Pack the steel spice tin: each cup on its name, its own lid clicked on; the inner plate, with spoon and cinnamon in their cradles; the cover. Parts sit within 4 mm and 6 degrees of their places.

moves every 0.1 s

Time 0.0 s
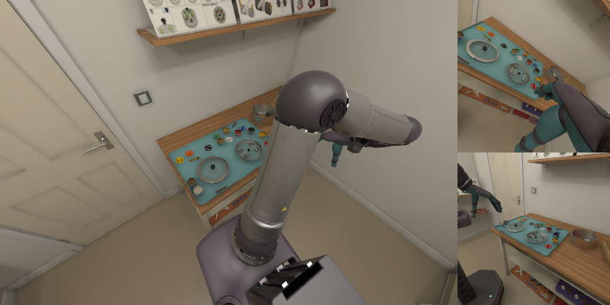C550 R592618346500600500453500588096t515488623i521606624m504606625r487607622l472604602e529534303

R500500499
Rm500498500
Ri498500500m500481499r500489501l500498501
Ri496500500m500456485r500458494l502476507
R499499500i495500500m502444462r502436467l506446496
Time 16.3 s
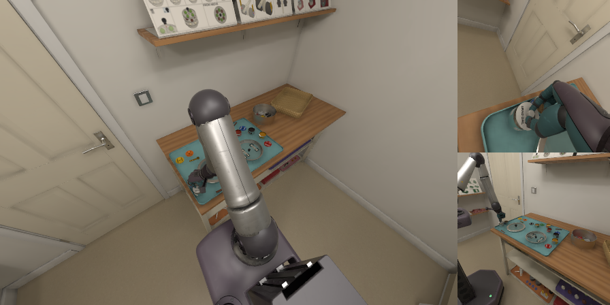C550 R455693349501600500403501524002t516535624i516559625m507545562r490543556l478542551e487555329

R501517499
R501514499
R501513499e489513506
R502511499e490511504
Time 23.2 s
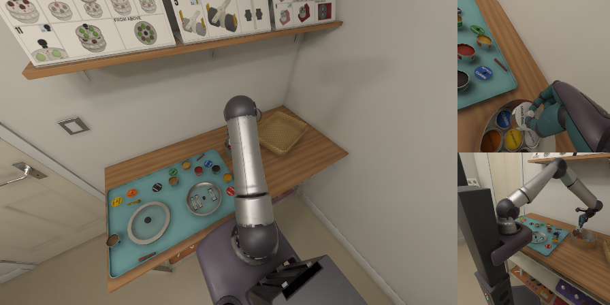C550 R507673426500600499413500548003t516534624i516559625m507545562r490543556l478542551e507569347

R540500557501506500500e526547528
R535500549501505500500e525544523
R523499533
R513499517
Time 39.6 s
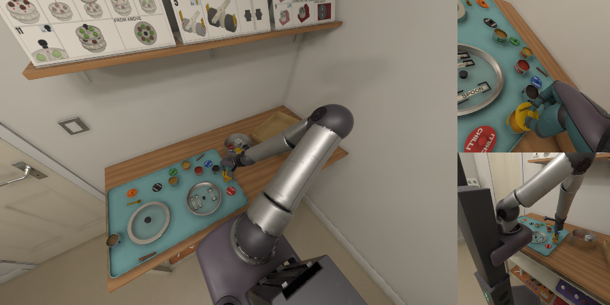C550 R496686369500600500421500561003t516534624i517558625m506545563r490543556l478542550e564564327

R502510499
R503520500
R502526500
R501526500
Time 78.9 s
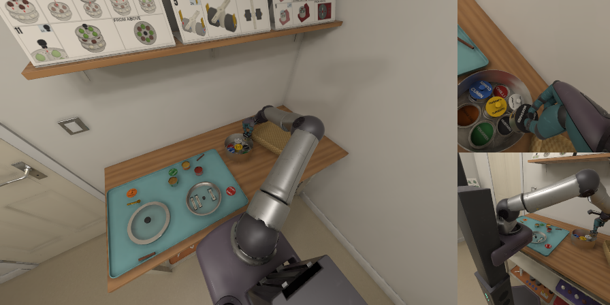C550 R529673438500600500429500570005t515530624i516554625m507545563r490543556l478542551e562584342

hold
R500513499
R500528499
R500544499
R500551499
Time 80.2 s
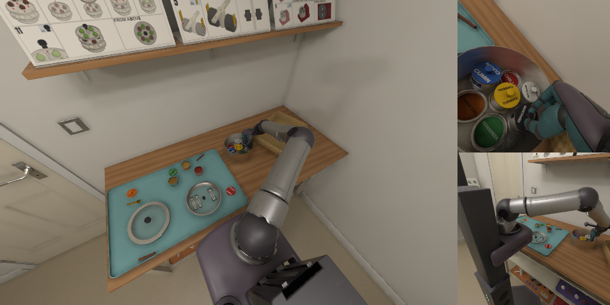C550 R529696438500600500429500570005t515530624i516554625m507545563r490543556l478542551e563599347

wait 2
R500498498t500509498i501492497
R500496497t500503499i500497499
R501495497t500499500i500501500
Rt500497500i500503500
Rt501495500i500505500
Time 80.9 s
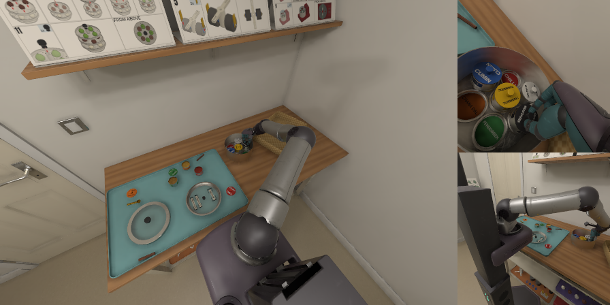C550 R529696438500600500429500570008t515528625i516556626m507545563r490543556l478542551e563598346

Rt500492500i499514500m500498503r500498504l500498504
Rt500496500i499512500m500499504r500499504l500499503
Rt500501500i499508500m500500506r500498507l501498506
Rt500503500m500500504r500500504l501500503
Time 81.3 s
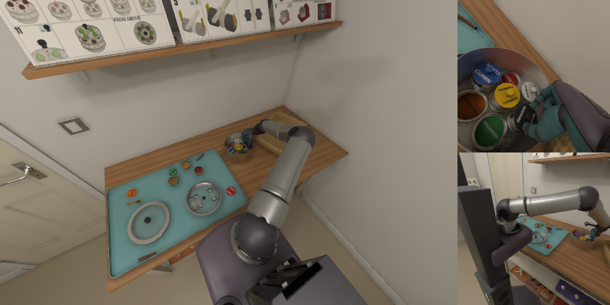C550 R530695438500600500429500570019t515523625i515568625m507544567r490542560l478540554e563598346

Rm500498505r500500504l500500503
R499496499m500498504r500500502l500500502
R499485499m499500505r500500502
R499470497t500501500i500499500r500499502l501499502
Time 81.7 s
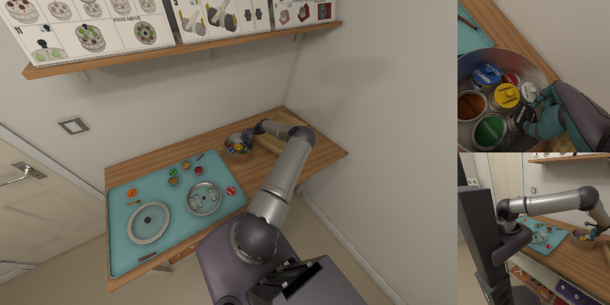C550 R529695438500600500429500570016t515525625i515569626m507542572r490541564l478540558e563597346

R496457487t500506499i500494499m500501501r500499501l501499501
R492452474t500501500i500499500m500501501r500499501l501499501
R486462457500499500500i500499500
R482476443499498500500
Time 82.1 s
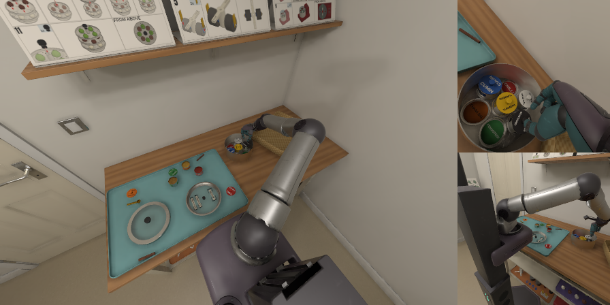C550 R528682432500600501429500570013t515527624i515567625m506544574r490540566l479539559e564584340

R479489433499497500500t500499500
R478496429
R478498428500497500500
R478499428500497500500
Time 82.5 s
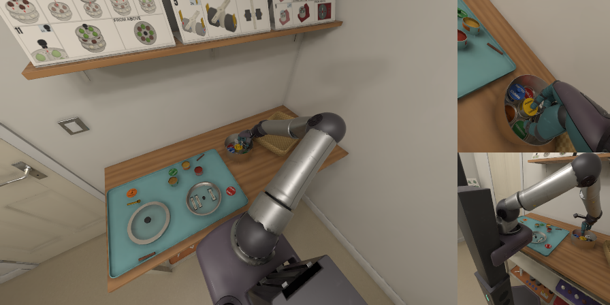C550 R521679411500600500427500568014t515527624i515567625m506544574r490540566l479539559e568572330

R478499428500497500500
R478500428499497500500
R478501428
R478503428499497500500
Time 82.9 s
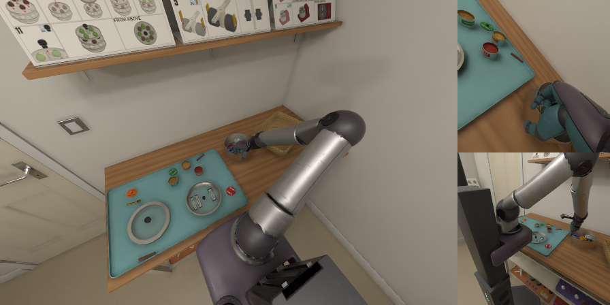C550 R514679390500600500425500566014t515526624i515567625m506544574r490540566l479539559e569564321

R478509429500497500500
R478515430500497500500
R479521433500497501500
R480527436
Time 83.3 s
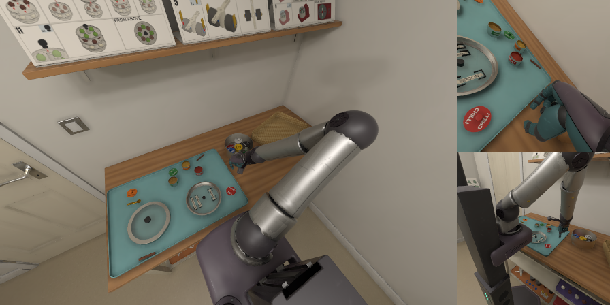C550 R507683368500600500423500564014t515526624i515567625m506544574r490540566l479539559e571562317

R482529442500497500500
R485527450
R489518465500498500500
R494510480
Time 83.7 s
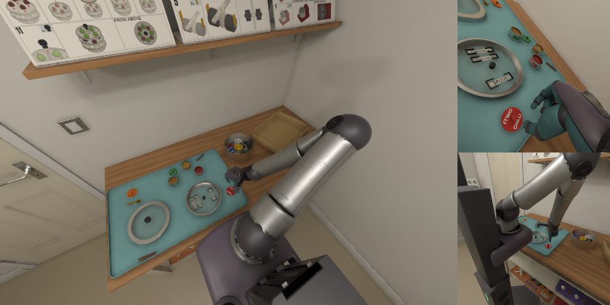C550 R502691352500600501421500562014t515526624i515567625m506544574r490540566l479539559e573567321

hold
hold
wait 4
R500500500
R500501501
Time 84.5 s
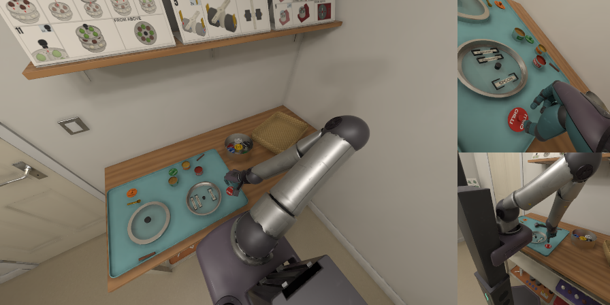C550 R501692350500600500421500561014t515526624i515567625m506544574r490540566l479539559e573568321

hold
R500500500
hold
hold
R500513499
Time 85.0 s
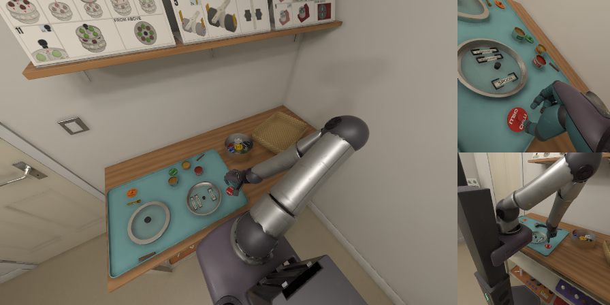C550 R502693350500600500421500561014t515526624i515567625m506544574r490540566l479539559e573569322

R500525499
R499534499
R499533499
R500524498
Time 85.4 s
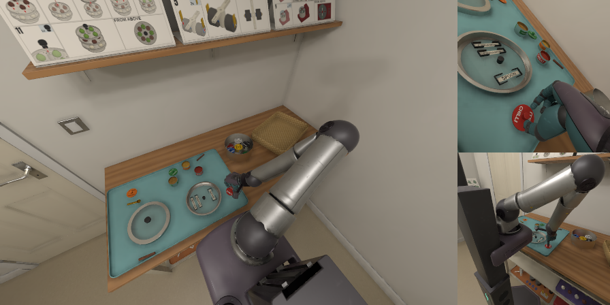C550 R501701350500600500421500561014t515526624i515567625m506544574r490540566l479539559e575577327

hold
R500505499
Rt500505500i500495500
hold
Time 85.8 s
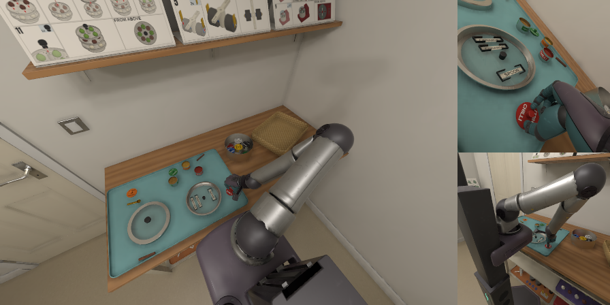C550 R501704350500600500421500561013t515527624i515566626m506544574r490540566l479539559e576581329

Ri500495500
Rt500504500i501494500
Rt500499500i501494500
Ri501493500
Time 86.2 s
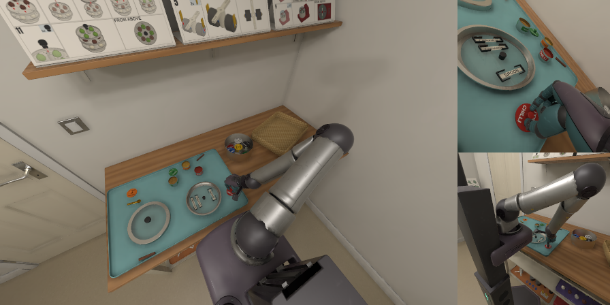C550 R501704350500600501421499561008t515530625i516562626m506544574r490540566l479539559e576581329

Ri501491499
Ri501493500
Rt500502500i501493499
Rt500507499i501494498m500500499
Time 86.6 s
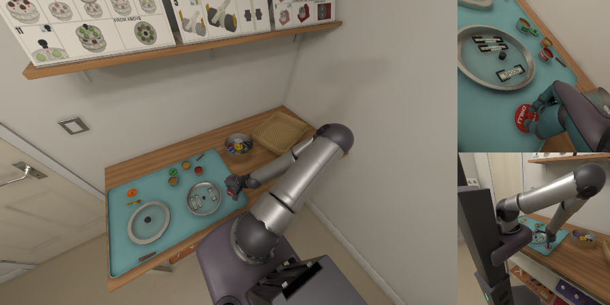C550 R501704350500600500421499561006t515528625i517555627m506544574r490540566l479539559e576581329

Rt500512497i501491496m500500497r500500497l500500498
Rt501514496i501489495l501500497
Rm500500497
Rt502513497i502488496m500500497r500500497l501501497
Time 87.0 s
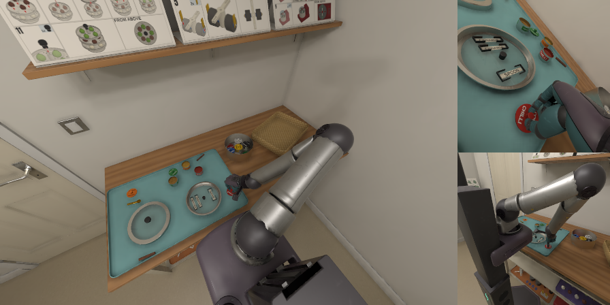C550 R501704350500600500421500561004t515530624i516555626m506544572r490540563l479539557e576581329

Rm500500497
Rm500500497r500500497l500500498
Rm500500497r500500497l500500498
hold
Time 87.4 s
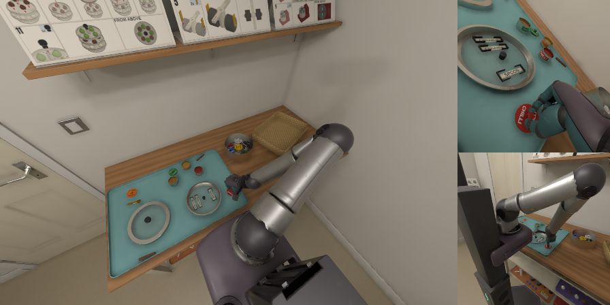C550 R501704350500600500421500561004t515531625i516554626m506544568r491540560l479539554e576581329

Rm500500497r500501497l500501498
R500498499
R500486499t502513496m500500497r499501498
R498471500r499501499l500501499
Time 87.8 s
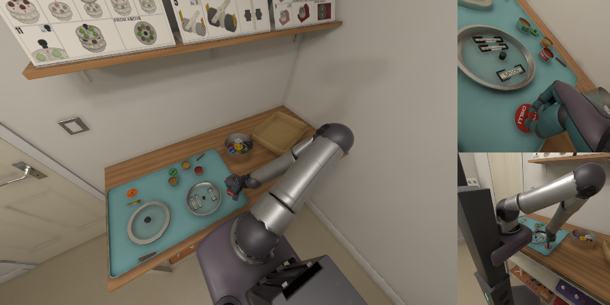C550 R501704350500600500421500561004t515531625i516555626m506544565r490541557l479540552e575580328

R490456506
R478451513
R462460522m500501499r500502499l500501499
R449474530
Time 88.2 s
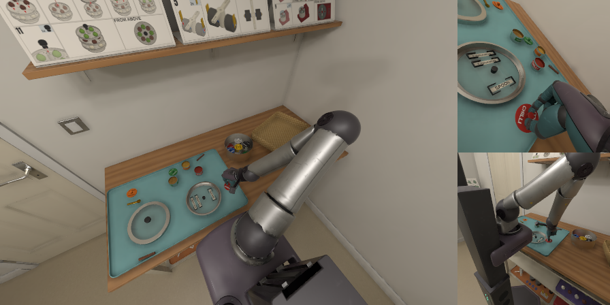C550 R496690354500600500421500561004t515531624i516555626m506545563r490542556l478541551e567565325

R441487536
R437493539
R436496539
R436496539
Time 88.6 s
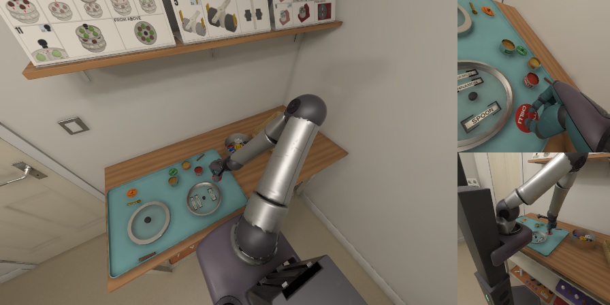C550 R478687365500600500421500561004t515531624i516555626m506545563r490543556l478542551e547561335

R436497538
R437496538
R442496535
R449497530
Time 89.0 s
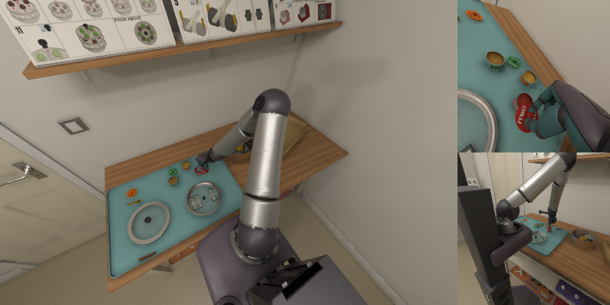C550 R459686378500600500421500561004t515531624i516555626m506545563r490543556l478542551e526561342

R465497520
R481498511
hold
hold
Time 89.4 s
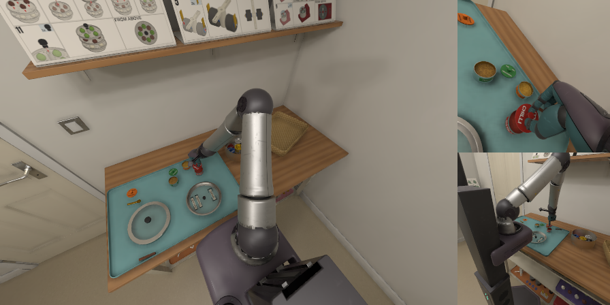C550 R450686383500600500421500561004t515531624i516555626m506545563r490543556l478542551e517562343

hold
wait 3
R502499499
hold
hold
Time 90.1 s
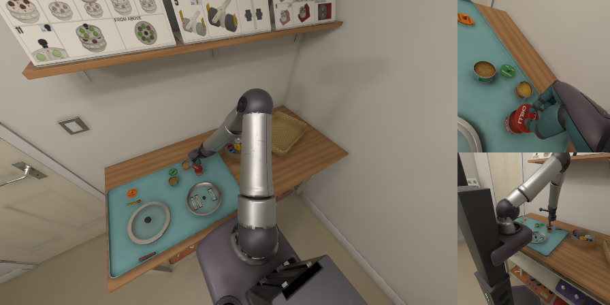C550 R450686383500600500421500561004t515531624i516555626m506545563r490543556l478542551e517562343

hold
hold
R501511499
R502521499
R502527499
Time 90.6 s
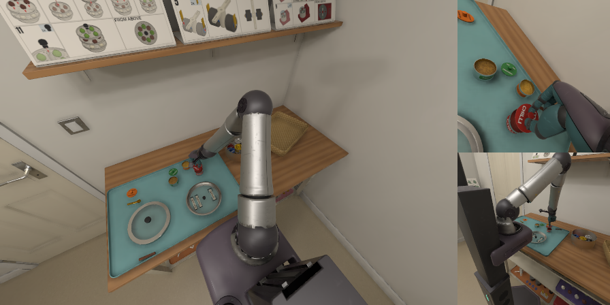C550 R451690383500600500421500561004t515531624i516555626m506545563r490543556l478542551e518564344

R502526499
R501521499e503520513
R500517499e503517511
R500514499e502515509
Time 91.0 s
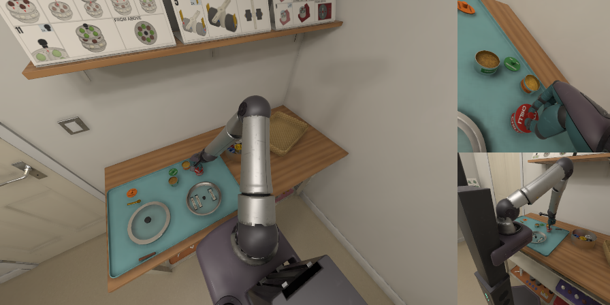C550 R451696383500600500421500562005t515530624i516554626m506545563r490543556l478542551e519570349

R500512499e501513508
R501512498e501511506
R501510498e500508504
R501501498e500500499
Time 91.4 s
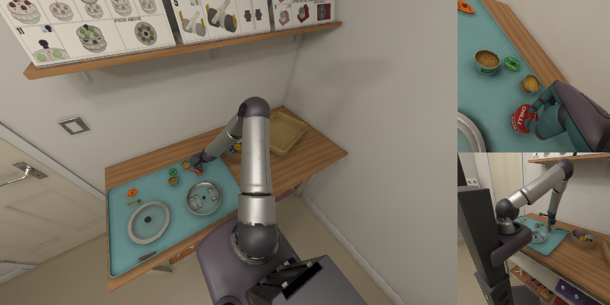C550 R450697384500600501421499562005t515530624i516554626m506545563r490543556l478542551e518572350

R501490498e499489493
R501474498e498476485
R501459498e497465476
R501452498e496460471
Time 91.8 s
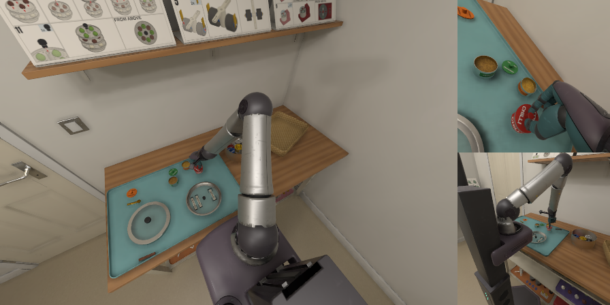C550 R451689383500600500421500561005t515530624i516554626m506545563r490543556l478542551e519566346

R501456498e496465472
R500469499e496476481
Re497487489
hold
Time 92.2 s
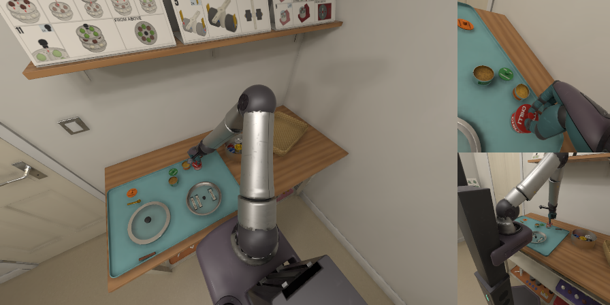C550 R451680383500600500421500561005t515530624i516554626m506545563r490543556l478542551e518557339

hold
hold
hold
R510497509500506500500
R520495519500512500500
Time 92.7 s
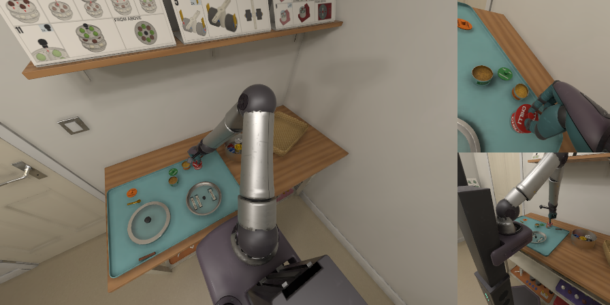C550 R451680383500600500422500562005t515530624i516554626m506545563r490543556l478542551e517557339

R530492531500518500500
R535491536500522500500
R538490540500524500500
R539491540500525500500
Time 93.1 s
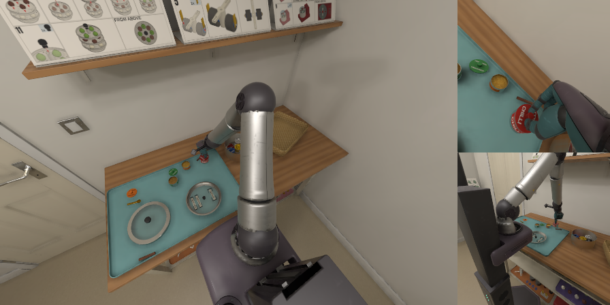C550 R462677395500600500439500579005t515530624i516554626m506545563r490543556l478542551e516554336

R539490541500525500500
R539490540500525500500
R539491541500525500500
R539492541501525499500
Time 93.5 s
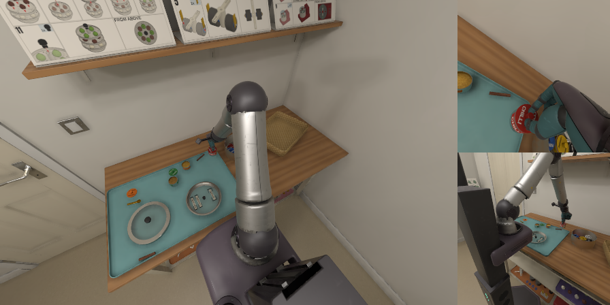C550 R474675408500600499463501593005t515530624i516554626m506545563r490543556l478542551e510553334

R539493541501525499500
R539494541501525499500
R539495541500525500500e455517503
R540497541500524500500e453524506
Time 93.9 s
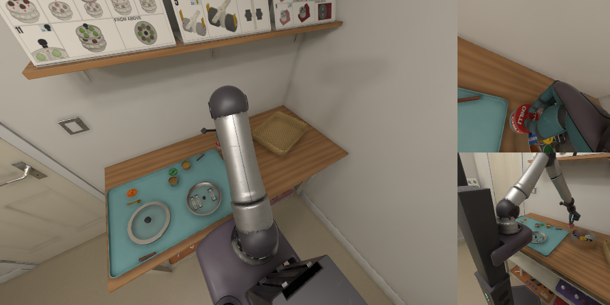C550 R487673421500600499489501599005t515530624i516554626m506545563r490543556l478542551e498556334

R539498541501524500500e452531509
R539499541501524499500e454537511
R537499539501524499500
R534499536501522499500
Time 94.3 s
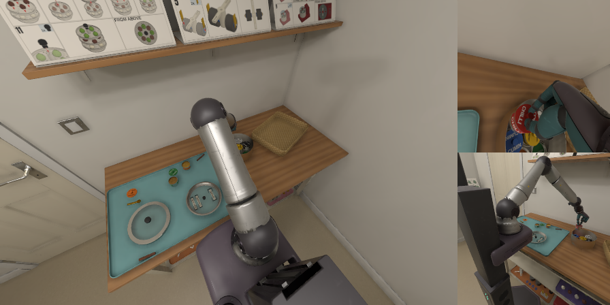C550 R497674432500600499512501599005t515530624i516554626m506545563r490543556l478542551e484566338

R524498525501515499500
R514498514
hold
hold
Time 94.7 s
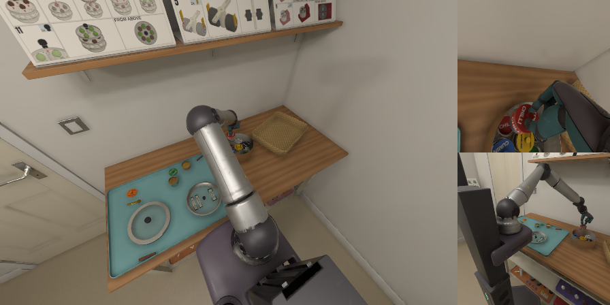C550 R503673439500600500525500597005t515530624i516554626m506545563r490543556l478542551e479573340

R501500499500501500500
hold
hold
R501499499
R501501499
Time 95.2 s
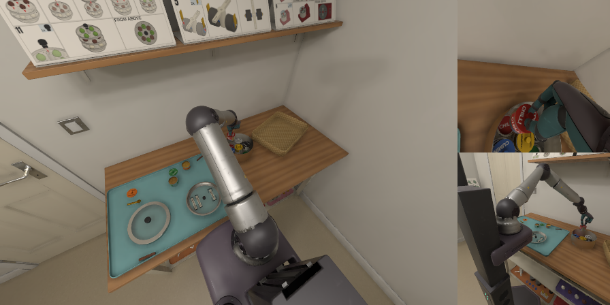C550 R503674439500600500526500597005t515530624i516554626m506545563r490543556l478542551e479573340

R501513499
R501527500
R501543500
R501550500
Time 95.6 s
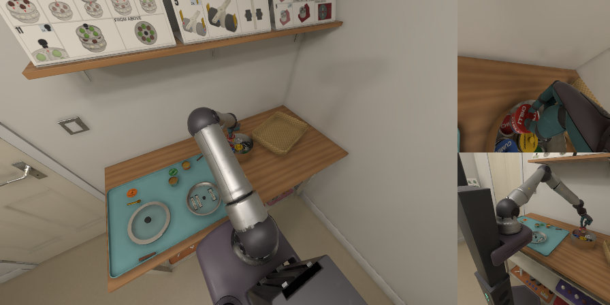C550 R503680439500600500525500597005t515530624i516554626m506545563r490543556l478542551e480577342

R501547499
R501538499
R501528499
R501521499
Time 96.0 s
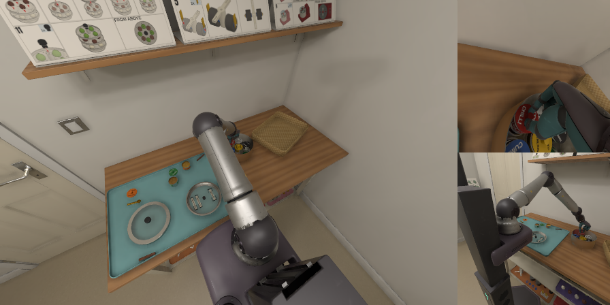C550 R503694439500600500525500597005t515530624i516554626m506545563r490543556l478542551e481584347

R501513499
hold
hold
hold
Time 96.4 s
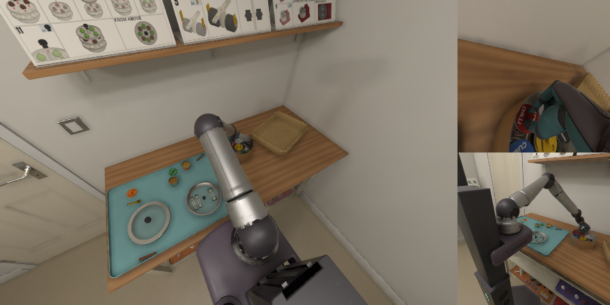C550 R503696439500600500526500597005t515530624i516554626m506545563r490543556l478542551e482586348

R500499498t500507499i501494498
R500496497t500501500i500501500
R500495497t500498500i500502500
Rt500496500i499504500
Rt501491499i499513499m500500502r500499502l500499501
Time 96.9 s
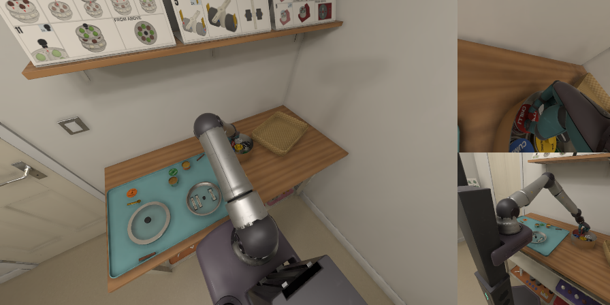C550 R503696439500600500526500597009t515528625i516556626m506545563r490543556l478542551e482585347

Ri499514499m500498506r500497503l501497503
Rt500498500i499510500m500499504r500499505l500499504
Rt500503500i500503500m500499507r500499503l500499503
Rm500500505r500501505l500500506
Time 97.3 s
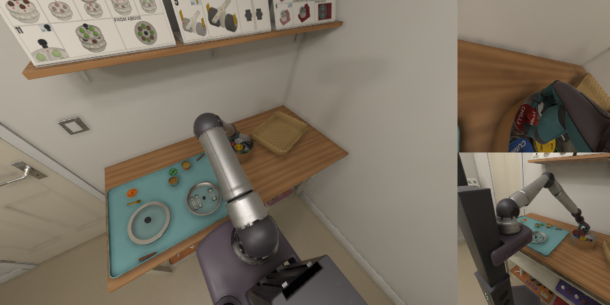C550 R503695439500600500526500597020t515522624i515569625m506544567r490541560l478540554e482585347

Rt500503500m500500505r500499505
R501497499r500499505
R500485499m500500502
R498470498m500500502
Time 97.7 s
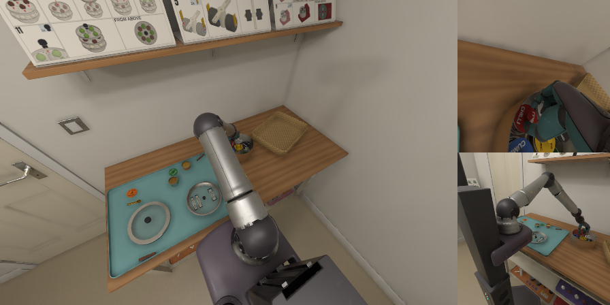C550 R503695438500600500526500597016t515525624i515569625m506544573r490540566l478540559e482584347

R488456492t500504499i500496499m500500501
R476452485t500501500i500498500
R461463475500499500500t500503499i500497499e463479464
R448478468t500507499i500494499m500500497r500500498l501500498
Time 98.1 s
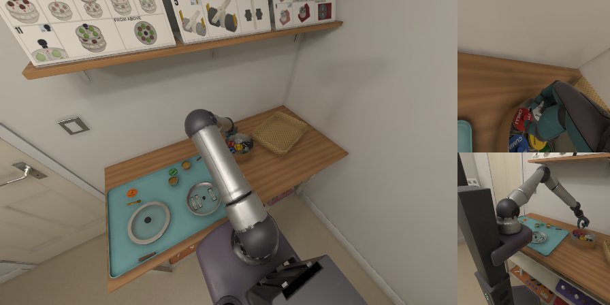C550 R497681435500600500525500597013t515527624i515567625m506544574r490540566l478540559e475576340

R440492463t500501500i500499500m499500500r499500500l501500500
R437499461500499500500t500503500i500497500m500500499r500500499l501500499
R436504460t499495501i499503501m500500502r500500501l500500501
R437506460500499500500
